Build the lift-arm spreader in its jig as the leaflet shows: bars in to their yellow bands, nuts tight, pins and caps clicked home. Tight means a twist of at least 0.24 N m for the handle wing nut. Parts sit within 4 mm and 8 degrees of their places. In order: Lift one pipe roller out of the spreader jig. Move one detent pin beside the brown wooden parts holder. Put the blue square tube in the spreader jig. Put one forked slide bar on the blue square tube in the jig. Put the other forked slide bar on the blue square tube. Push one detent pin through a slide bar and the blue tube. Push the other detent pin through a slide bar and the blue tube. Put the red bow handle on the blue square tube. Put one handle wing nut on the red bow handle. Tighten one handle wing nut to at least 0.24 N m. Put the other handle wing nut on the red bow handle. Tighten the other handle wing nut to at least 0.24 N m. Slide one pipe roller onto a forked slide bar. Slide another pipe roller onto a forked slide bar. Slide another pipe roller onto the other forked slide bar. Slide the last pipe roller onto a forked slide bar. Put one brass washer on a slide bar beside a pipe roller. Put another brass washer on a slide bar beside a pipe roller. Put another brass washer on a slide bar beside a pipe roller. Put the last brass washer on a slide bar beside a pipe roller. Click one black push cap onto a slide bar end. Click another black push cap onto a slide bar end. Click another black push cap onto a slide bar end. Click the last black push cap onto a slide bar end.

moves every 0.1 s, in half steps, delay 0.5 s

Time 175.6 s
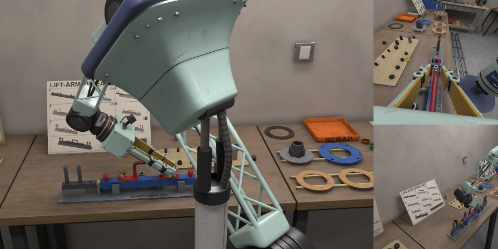C525 R480698581578562508509501400035e467557518

R496520498
R498514499
R500510500
R500510500
hold
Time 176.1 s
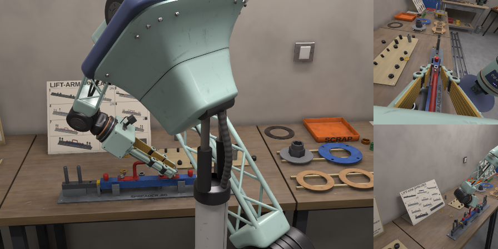C525 R480699581578563507509500400035e468557518

hold
R502502501499498502469
hold
hold
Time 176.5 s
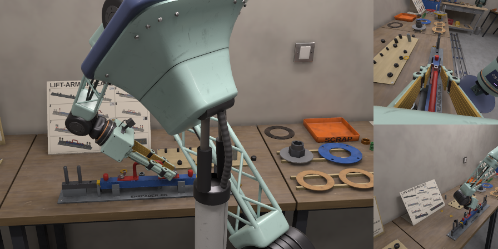C525 R479701581579561507509500400035e465559519

R503504499496498500514
R503502499496498500500
hold
hold
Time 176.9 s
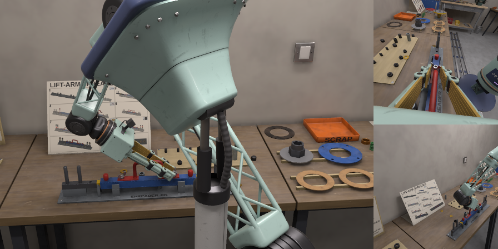C525 R479701581578562507508501400030e466559519

R500502500
hold
hold
hold
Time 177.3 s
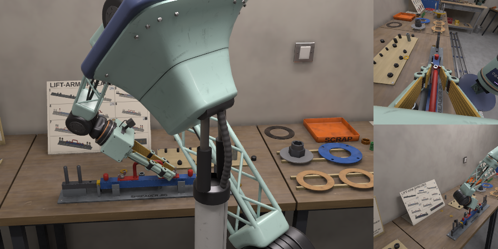C525 R479702581578562507508501400036e466559520

R500468500
R500436500499498502500
R503414499498486508500
R505416503497472514500
R507434499496460522500
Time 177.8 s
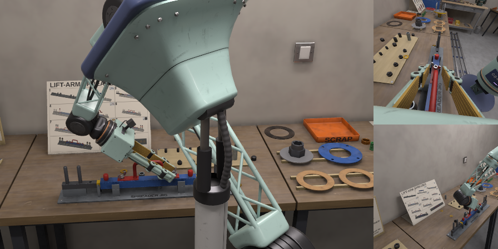C525 R479702581578562507509500400044e466559520

R506460501491452527500
R508476502488446530500
R507482504483442530500
R506482501481442531500
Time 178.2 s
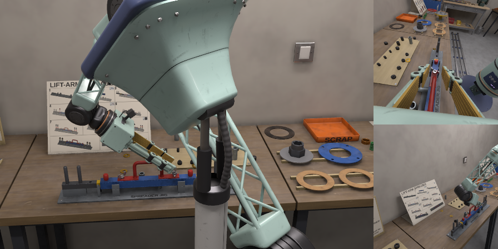C525 R479691581576564509513499401044e471551514

R504486502481448526500
R506488501480454523500
R504494502480458519500
R506494501480460517500
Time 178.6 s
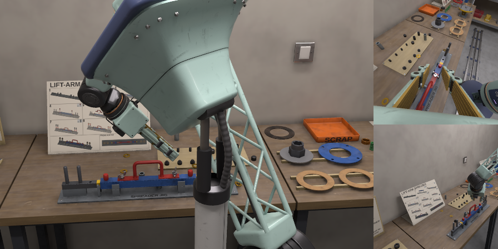C525 R481681581557577528545499411044e490534496

R504496500480462515500
R506496501479464512500
R504496502480464510500
R506498501479464507500
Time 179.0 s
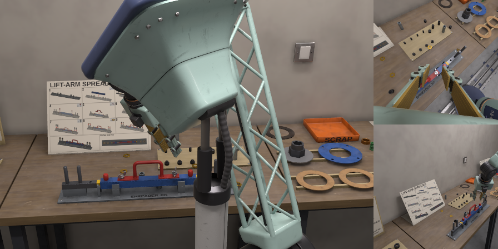C525 R482678581531589533576498435044e509523484

R506500501479462506500
R504506502478460505500
R505512498474456503500
R506522501474458503500
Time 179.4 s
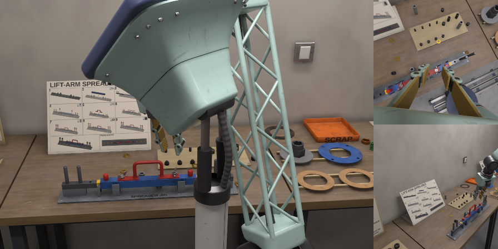C525 R483677581513596526591499459044e518521481

R504540502481472502500
R503550499489486499500
R500536500
hold
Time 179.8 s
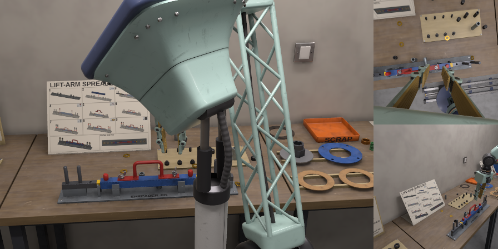C525 R484677581503599514599499486044e521521485

hold
hold
hold
hold
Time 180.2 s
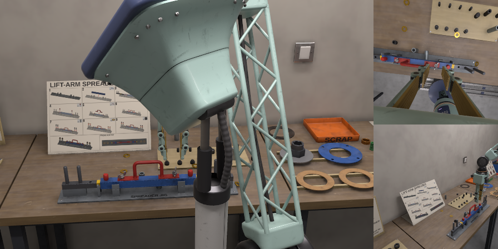C525 R485684582500600500600500508044e520525496

hold
hold
R500500500500498500472
hold
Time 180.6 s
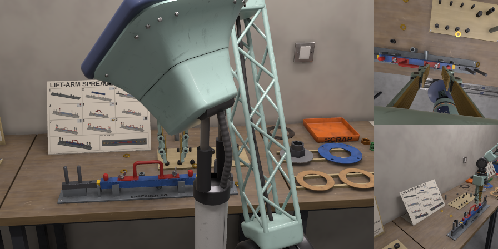C525 R485686582501600500600499508044e519526497

R500500500500500500500
hold
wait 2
R502506501499510502500
R502518501498526504500
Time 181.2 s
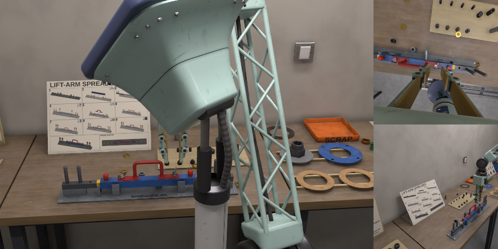C525 R485686582501600500600499509031e519526497

R504530502497538505500
R504536502498546508500
R504538502498542508500
R502536501499526506500
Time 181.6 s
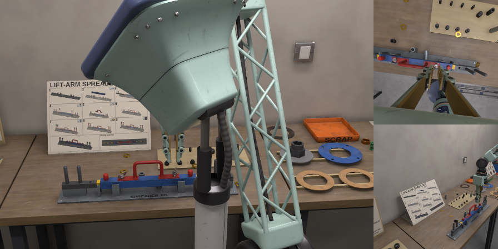C525 R485686582501600500600499509016e519526497

R500528500501512503500
hold
R500502500
hold
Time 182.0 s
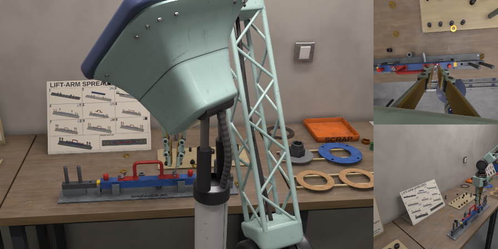C525 R486691582497600499599503484016e520527501

hold
hold
R498500499500524496492
R498500499499550488500
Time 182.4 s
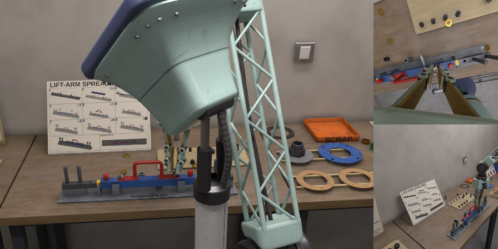C525 R486697582494600499596505471016e519529504

R498500499499566488500
R498500499500574496500
R500500500501574498500
R500500500500558500500
R500500500500538500500
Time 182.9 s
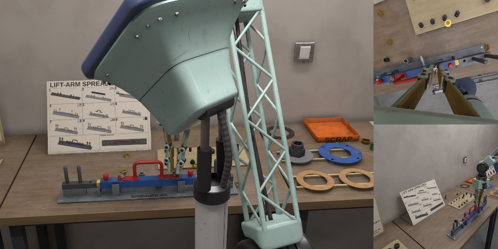C525 R486697582495600500594504465016e519529504

R500500500500530500500
R500500500500528500500
R500500500500528500500
R500500500500526500500
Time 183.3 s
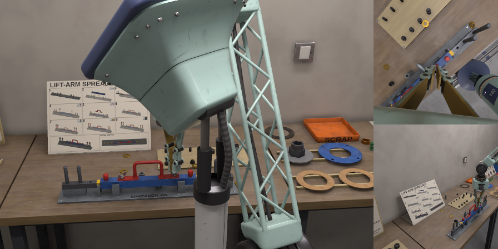C525 R486697582500600500564500423007e517529504

R500500500500526500500
R500500500500538500500
R500500500500558500500
R500500500500574500500
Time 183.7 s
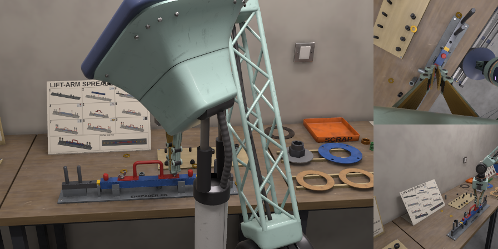C525 R486697582500600500543500410007e517529504

R500500500500582500500
R500500500500582500500
R500500500500576500500
R500500500502556501500
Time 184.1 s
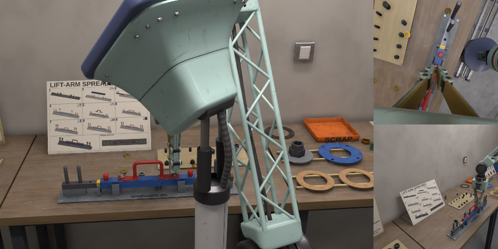C525 R486697582500600500521500402007e517529504

R500500500502536501500
R500500500500528500500
R500500500500528500500
R500500500500526500500
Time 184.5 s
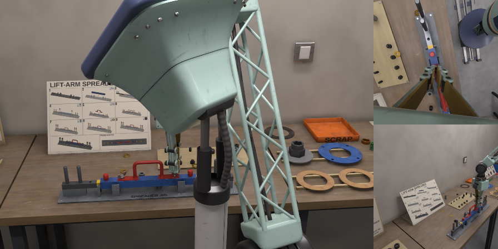C525 R486697582501600500465500406007e517529504

R500500500500526500500
R500500500500528500500
R500500500500522500500
hold
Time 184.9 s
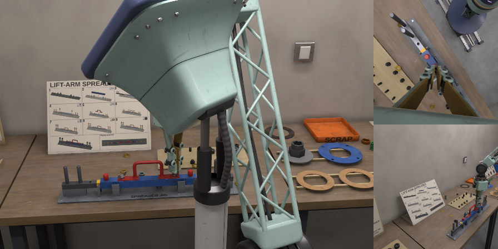C525 R486697582500600500436500423007e517529504

hold
R500500500500500500500
hold
R500492500500500500509
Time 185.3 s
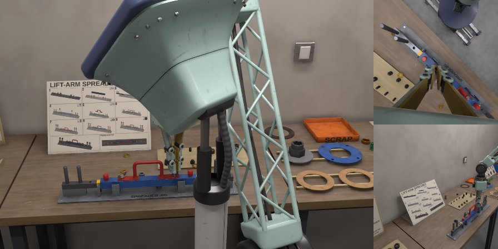C525 R486697582500600500422500438007e517529504

R500478500
R500476500499486502500
R502486501500458504500
R502498501501438507500
R503500499502432510500
